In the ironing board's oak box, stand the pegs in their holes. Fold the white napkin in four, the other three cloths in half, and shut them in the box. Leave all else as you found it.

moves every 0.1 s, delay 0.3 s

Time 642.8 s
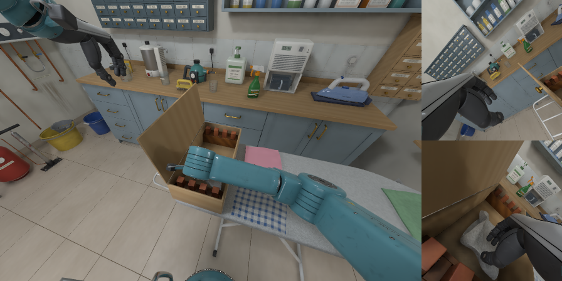C542 R496610326499600499529502596025t515527624i521567625m504567625e560576288 L436528345502598521491521403030t515476624i521431626m504431626e380526280 E506543

R508467502501500500500t500498500i500502500m500502500e510463514
R511468501501500499500e513463512
R514469500501500499500t501498500i500502500m500502500e515463509
R520473497502501499500e521464506
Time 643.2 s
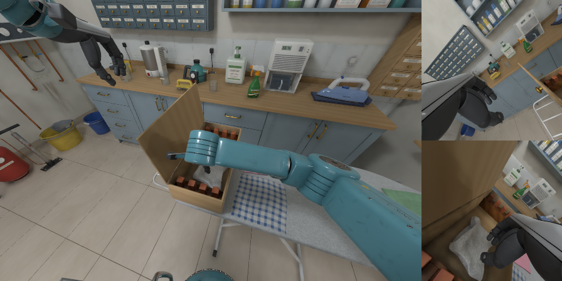C542 R499597327499600500529501596029t515525624i521569625m504569625e564562294 L436528345502598521491521403030t515476624i521431626m504431626e381526280 E506543

R526477493503500499500t500497500i500502500m500503500e527465502
R529480491504500499500m500502500e530466499
R529482490504500499500t500497500i500503500m500503500e529466496
R530488489503500498500i500502500e528469493
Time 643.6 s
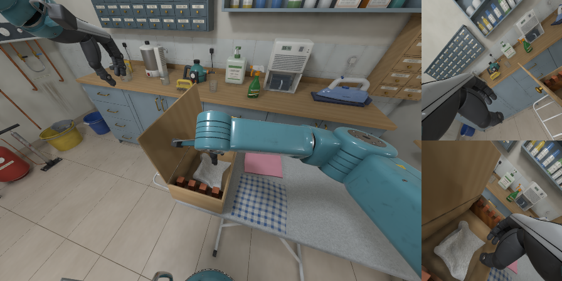C542 R508585326501600503530497595033t515523624i521571625m504571625e573547296 L436528345502598521491521403030t515476624i521431626m504431626e381526280 E506543

R530493487502500498500t500497500i500503500m500502500e528471490
R530498486502500499500e527474488
R530500486502500499500t500498500i500502500m500502500e527473486
R529500486502500499500e525472484
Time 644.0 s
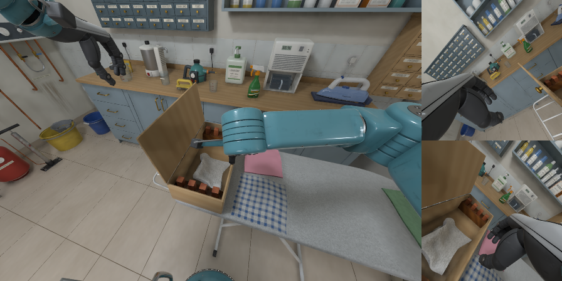C542 R520580321503600509529491595039t515520624i521574625m504574625e585534293 L436528345502598521491521403030t515476624i521431626m504431626e381526280 E506543

R527499487502500499500t500498500i500501500m500502500e523479484
R520500490502501499500
R513501494
R506500498500500500500
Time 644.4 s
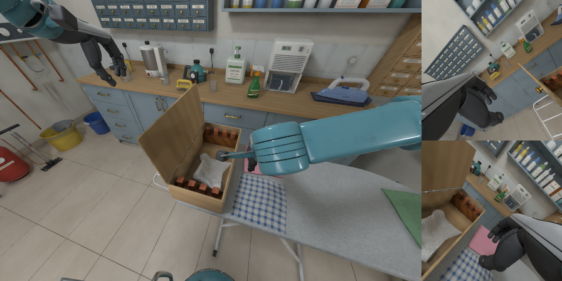C542 R531580316503599512529488595042t515518624i521575625m504576625e594526289 L436529345502598521491521403030t515476624i521431626m504431626e380527280 E506543

hold
hold
hold
R502503504i500501500
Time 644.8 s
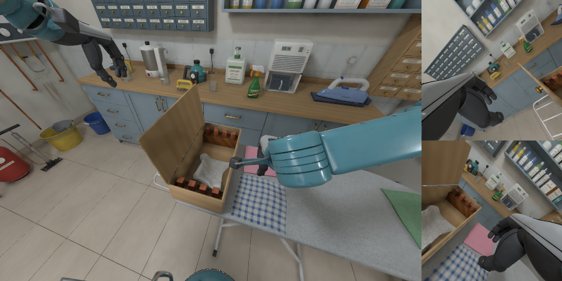C542 R536580314504599513529486595044t515517624i521576625m504577625e599524285 L436529345502598521491521403030t515476624i521431626m504431626e380527280 E506543

R506507509t500499500i500502500m500501500
R510512517499499500500
R513516524498498500500t500498500i500502500m500502500
R516519528498498501500
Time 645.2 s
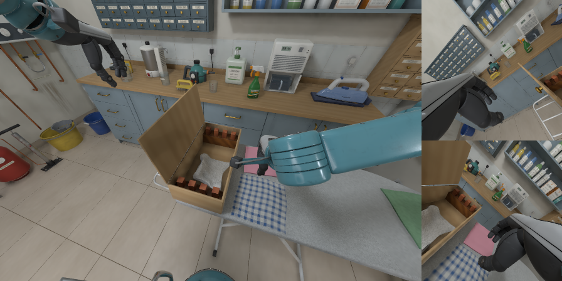C542 R537581315504599513530486595044t515517624i521576625m504577625e600524285 L436529345502598521491521403030t515476624i521431626m504431626e380527280 E506543

R517520529498498501500t501497500i500502500m500502500
R517520529498497501500
R517520529t500497500i500502500m500502500e508508495
R517521529499498501500i500502500
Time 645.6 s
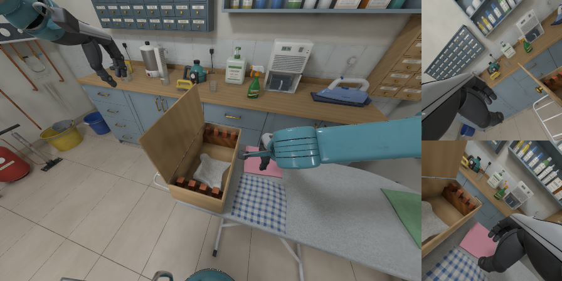C542 R543589327503599510527490596049t515515624i521579625m504579625e606530282 L436529345502598521491521403030t515476624i521431626m504431626e380527280 E506543

R516521528498498501500m500502500
R515523526498498501500
R514526524498498501500t500499500i500501500
R513528523498498501500
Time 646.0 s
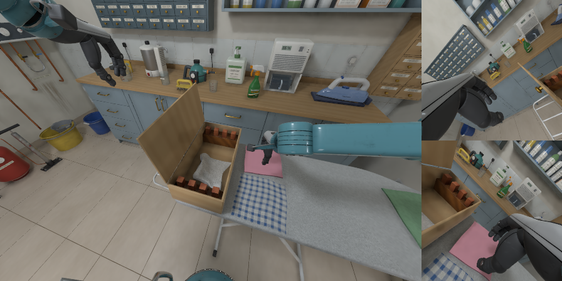C542 R550597339502600507524493597053t515512624i521581625m504581625e608533280 L436528345502598521491521403030t515476624i521431626m504431626e380526280 E506543

R512529521498499500500e494511505
R509530517498499500500
R507529513
R504523507
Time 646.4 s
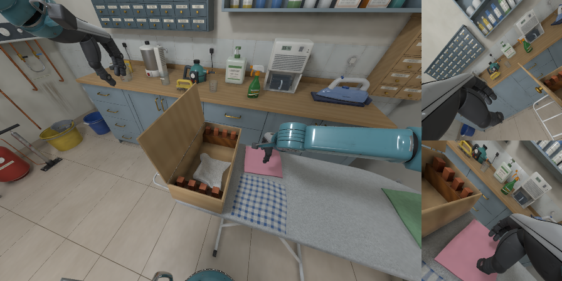C542 R556609348501600503521497598055t515512624i521582625m504582625e607539281 L436528345502598521491521403030t515476624i521431626m504431626e380526280 E506543

R502515503500500500500
R501507501
hold
hold
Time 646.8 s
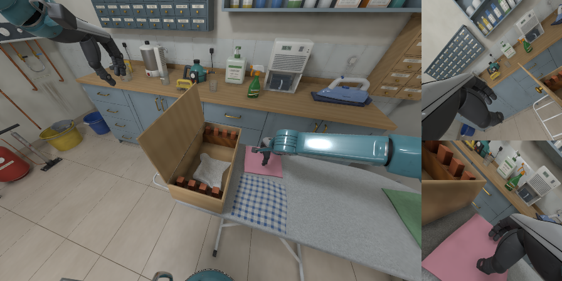C542 R558618352500600502521498598055t515512624i521582625m504582625e605543282 L436528345502598521491521403030t515476624i521431626m504431626e380526280 E506543

R500502500
R500504499
R500504499
R501503500
R501502500
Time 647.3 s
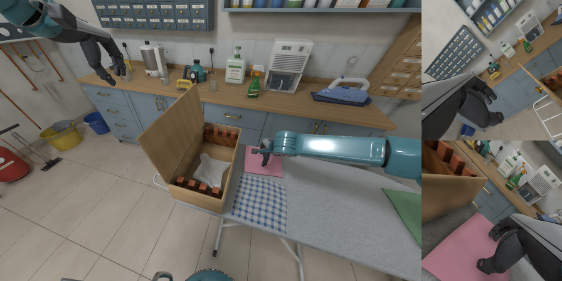C542 R558620352500600502521498598055t515512624i521582625m504582625e605544283 L436528345502598521491521403030t515476624i521431626m504431626e381526280 E506543

R500502500
Rm501501500
Rt500500501
hold
Rm500501500
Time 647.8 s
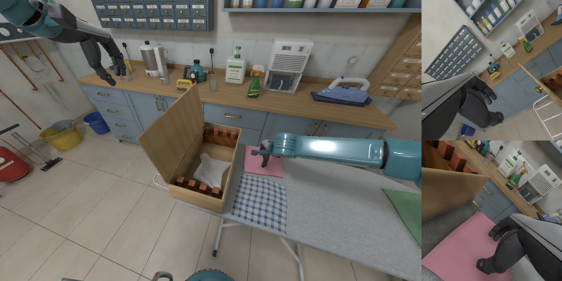C542 R558621352500600502521498598055t515512624i521582625m504582625e605545283 L436528345502598521491521403030t515476624i521431626m504431626e381526280 E506543

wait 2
R500503500t500501500i500499500m500499500
Rt500506499i499495500m500498500
Rt501514498i499490499m500495499
Rt501520497i499487499m500493499
Rm500493499
Rt500509499m500494500
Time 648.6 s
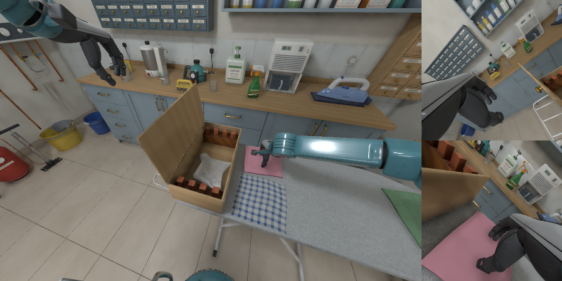C542 R558621352500600501521499598049t515515624i521577625m504580625e605545283 L436528345502598521491521403030t515476624i521431626m504431626e381526280 E506543

Rt500503500
Rt500498501i501501500m500499500
Rt500492502i501506501m500502501
Rt499489502i501508501m500504501
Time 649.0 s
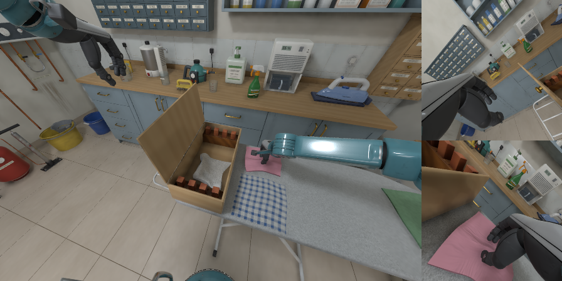C542 R558621352500600502521498598027t516528623i520568624m504573624e605545283 L436528345502598521491521403030t515476624i521431626m504431626e381526280 E506543

Rt499489501i500508501m500504501
R500502499t499489501i500506501m500504501
Rt500490500m500503500
Rt500491500
Rt500494501i500500499m499500500
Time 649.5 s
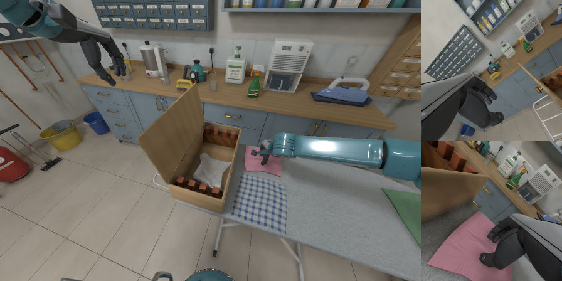C542 R558621352500600502521498598037t515523624i521575625m504575625e605545283 L436528345502598521491521403030t515476624i521431626m504431626e381526280 E506543

Rt500499500i500499499
Rt501510499i500493499m500497499
Rt501519497i500488499m501494499
Rt502525494i499485497m501492498
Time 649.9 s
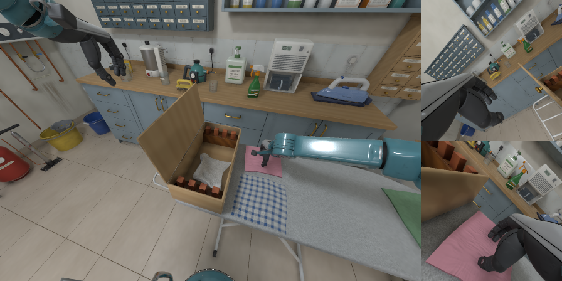C542 R558621352500600502521498598047t515516624i521578626m504577625e605545283 L436528345502598521491521403030t515476624i521431626m504431626e381526280 E506543

Rt502522495i499487498m500492499
Rt501509498i500493499
Rt500498502i500499501
Rm500498501
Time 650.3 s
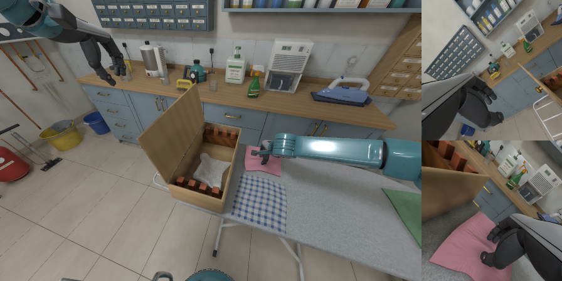C542 R558621352500600502521498598018t516535621i521565623m504571624e605545283 L436528345502598521491521403030t515476624i521431626m504431626e381526280 E506543

Rt499493503i500503501m500500501
Rt499488503i500507501m500502501
Rt499485503i501510502m500504501
Rt499486502i501509501m500504501
Rt499488502i501507501m500504501
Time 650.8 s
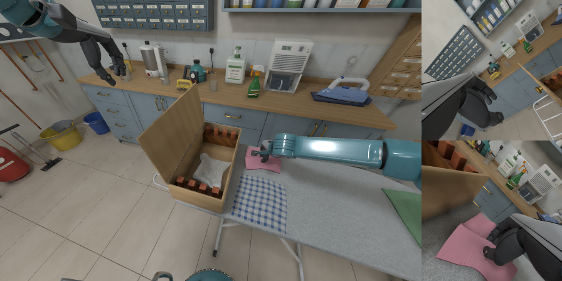C542 R558621352501600502521498598013t516537622i520562624m504568625e605545283 L436528345502598521491521403030t515476624i521431626m504431626e381526280 E506543

Rt499490501i500505500
Rt500491501m500503501
Rt500494500i500500501m500501500
Rt500499500i500501500
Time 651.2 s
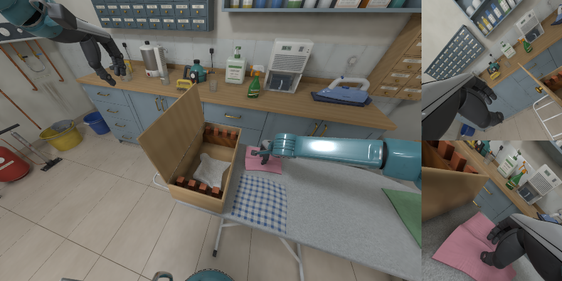C542 R558621352500600502521498598030t515525624i521571625m504571625e605545283 L436528345502598521491521403030t515476624i521431626m504431626e381526280 E506543

Rt501510498i500494499m500497499
Rt502520496i499489497m500494498
Rt502525494i499485497m500492498
Rm500493498
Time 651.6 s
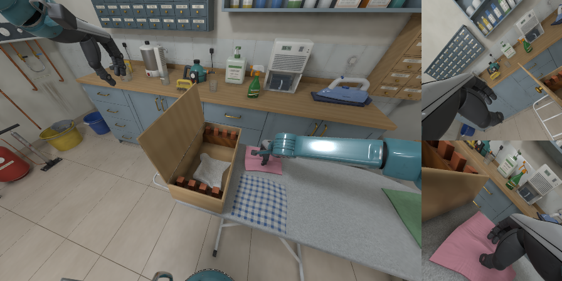C542 R558621352500600502521498598035t515522624i521573625m504572625e605545283 L436528345502598521491521403030t515476624i521431626m504431626e381526280 E506543

Ri500493498m500494499
Rt500502500i500498500m500497500
Rt500498501i500500501m500499501
Rt499496502i500502501
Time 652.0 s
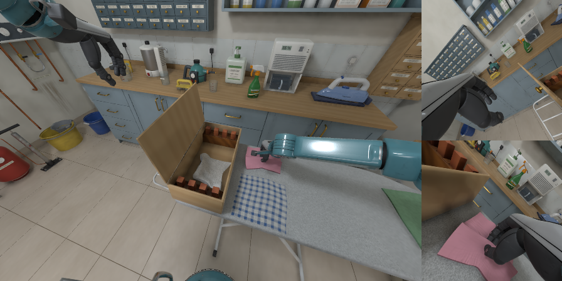C542 R558621352500600502521498598006t516541620i520561623m504565623e605545283 L436528345502598521491521403030t515476624i521431626m504431626e381526280 E506543

Rt499495502m500500501
Rt499495502
Rt500495502i500502501
Rt500495502i501502501m500501501
Rt500495502i501502501
hold
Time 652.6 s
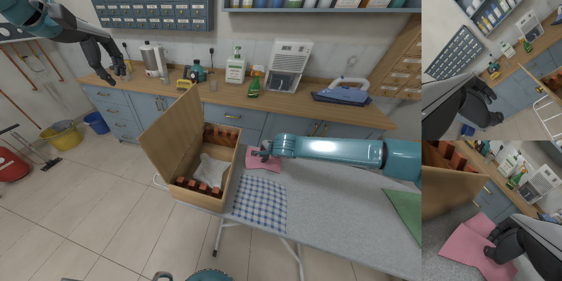C542 R558621352500600502521498598010t516537623i521562624m504562624e605545283 L436528345502598521491521403030t515476624i521431626m504431626e381526280 E506543

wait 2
Rt500496501
Ri500500501m500499501
Rt500499500m500500501
Rt500505499i499497499m500498499
Rt501510497i499493498m500496498
Rt501511497
Rt502515494i500490496m500495498
Rt502516494i500489496m500495498
Rm500495498
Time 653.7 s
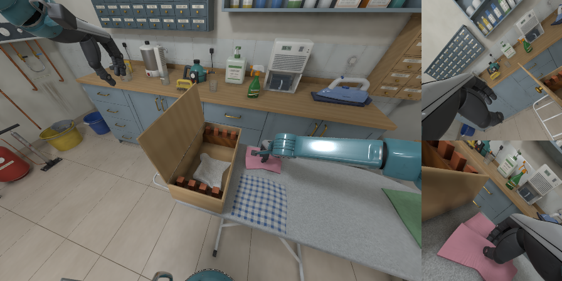C542 R558621352500600502521498598006t516539623i521560624m504561624e605545283 L436528345502598521491521403030t515476624i521431626m504431626e381526280 E506543

hold
Rt501516493i499489496m500495499
R500500501
hold
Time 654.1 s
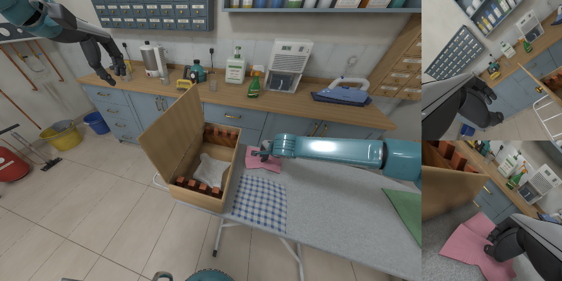C542 R558621352500600502521498598001t516542622i521559624m504558623e605545283 L436528345502598521491521403030t515476624i521431626m504431626e381526280 E506543

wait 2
R501498500
R500494500t502517493
R500487500i500488496m501496498
R500482500501500500500e503488499
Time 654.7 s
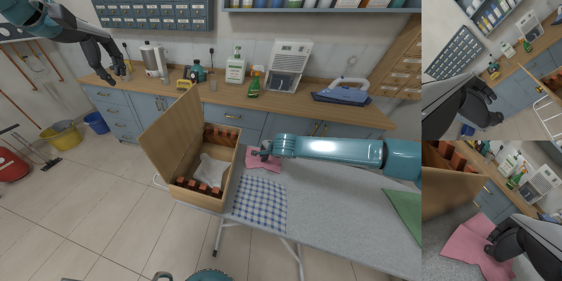C542 R558621352500600502521498598000t516542622i520558624m504557624e605545282 L436528345502598521491521403030t515476624i521431626m504431626e381526280 E506543

R499479499503501500500m501495498
R498479498504501499500
R498479498504501499500
R498478498504502499500
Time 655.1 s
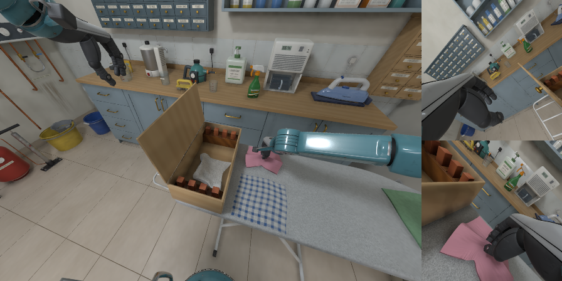C542 R558614352500600504521496598000t516543622i521558624m504556624e606541282 L436528345502598521491521403030t515476624i521431626m504431626e381526280 E506543

R498479498504502499500
R498481498504502499500
R498486498503501499500
R499491499502501499500e500493500
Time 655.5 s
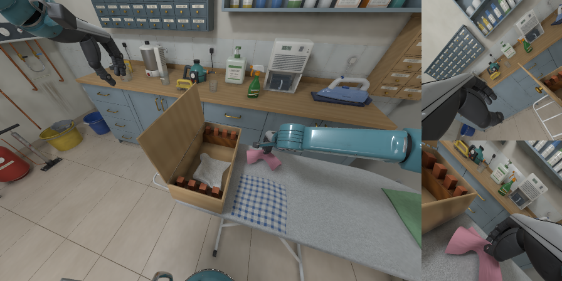C542 R557606351502600509523491597000t516543622i521558624m505556624e607539281 L436528345502598521491521403030t515476624i521431626m504431626e380526280 E506543

R499495500
hold
hold
hold
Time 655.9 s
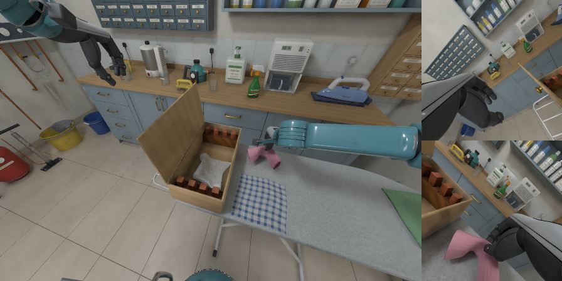C542 R557601351503599513525486596000t516543622i521558624m505556624e608536280 L436528345502598521491521403030t515476624i521431626m504431626e380526280 E506543

hold
hold
hold
hold
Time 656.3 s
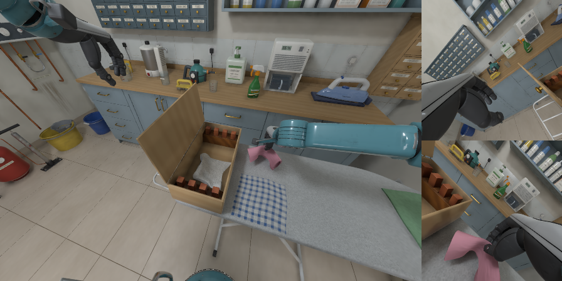C542 R557601351504599513525486596000t516543622i521558624m505556624e608536281 L436528345502598521491521403030t515476624i521431626m504431626e380526280 E506543

hold
R499495498
R497488496499500501500
R493477493498500501500
R490469491497501501500
R486465489496501501500
R482466488495501501500e491477504
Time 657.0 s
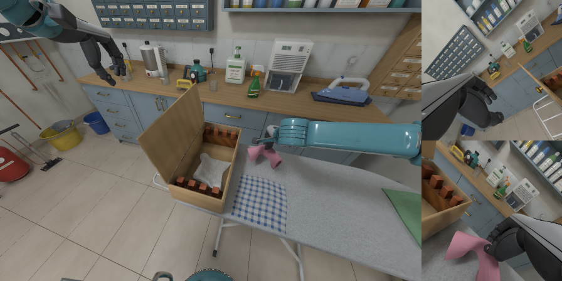C542 R556598350503599513525487596000t516543622i521558624m505556624e608535280 L436528345502598521491521403030t515476624i521431626m504431626e380526280 E506543

R477470487494501501500
R472474488494501501500
R468478488494501502500
R465481488493501502500
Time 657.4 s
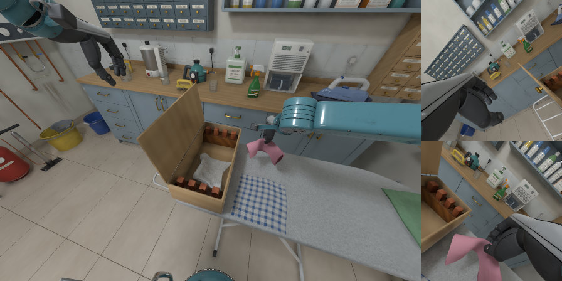C542 R549583345501600506526494596000t516542622i521558624m505556624e605525282 L436528345502598521491521403030t515476624i521431626m504431626e380526280 E506543

R463484489493501502500t502518492i499488495
R462488490494501502500
R461493491494501502500e468492512
R460497492494501502500e467494512
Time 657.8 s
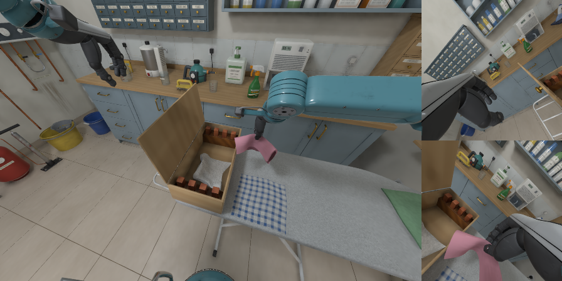C542 R535574339499600497528503596000t516542623i521558624m505556624e595520287 L436528345502598521491521403030t515476624i521431626m504431626e380526280 E506543

R459500494494500502500e465498512
R459503495494500502500e464501511
R462507495494501502500
R466512495495501502500
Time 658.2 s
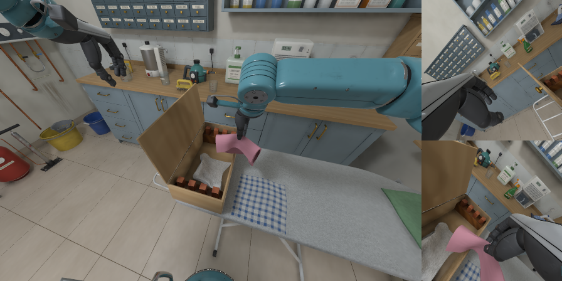C542 R518571335496599488529513595000t516542623i521558624m505556624e580518293 L436528345502598521491521403030t515476624i521431626m504431626e381526280 E506543

R473521497495500502500
R480529500495500502500
R487535501495500502500
R492535502495500502500
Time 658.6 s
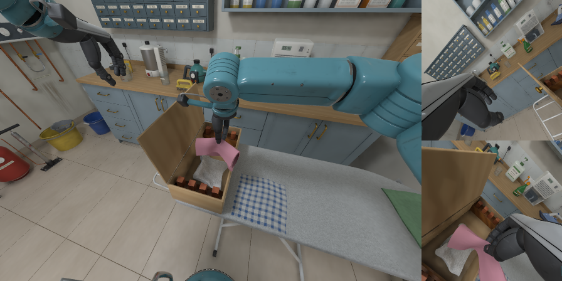C542 R503575332494598480529521593000t516542623i521558624m505556624e568521296 L436528345502598521491521403030t515476624i521431626m504431626e381526280 E506543

R497528502496500502500
R499518501497500501500t502518492
R500508501
R500503500
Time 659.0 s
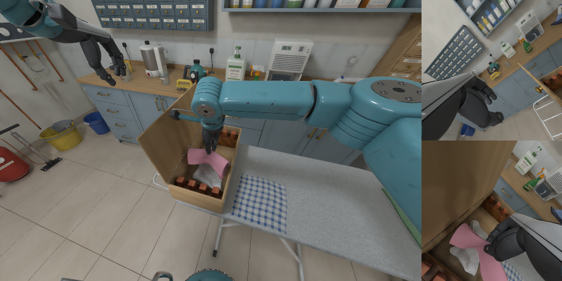C542 R498588332491596473529529591000t516542623i521558624m505556624e564529297 L436528345502598521491521403030t515476624i521431626m504431626e381526280 E506543

hold
hold
hold
hold
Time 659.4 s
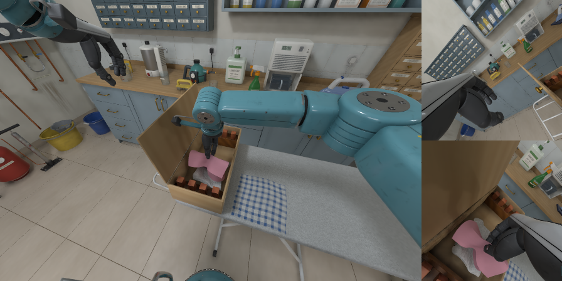C542 R497593332491595470528531591000t516542623i521558624m505556624e563532298 L436528345502598521491521403030t515476624i521431626m504431626e381526280 E506543

hold
hold
hold
hold
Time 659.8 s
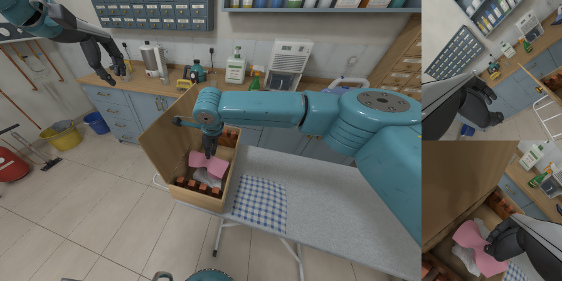C542 R497593332491595470528531591000t516542623i521558624m505556624e563532298 L436528345502598521491521403030t515476624i521431626m504431626e380526280 E506543

hold
hold
hold
hold
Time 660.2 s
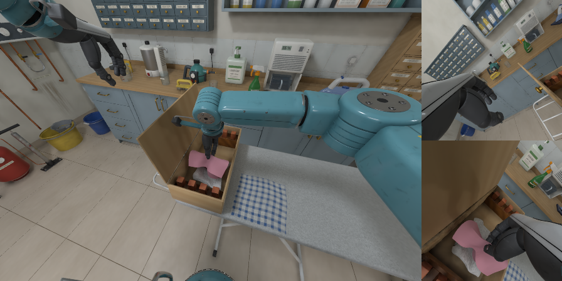C542 R497593332491595470528531591000t516542623i521558624m505556624e563532298 L436528345502598521491521403030t515476624i521431626m504431626e380526280 E506543

hold
hold
hold
hold
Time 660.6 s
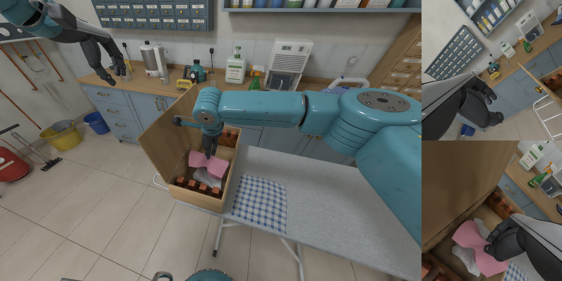C542 R497593332491595470528531591000t516542623i521558624m505556624e563532298 L436528345502598521491521403030t515476624i521431626m504431626e380526280 E506543

hold
hold
hold
hold
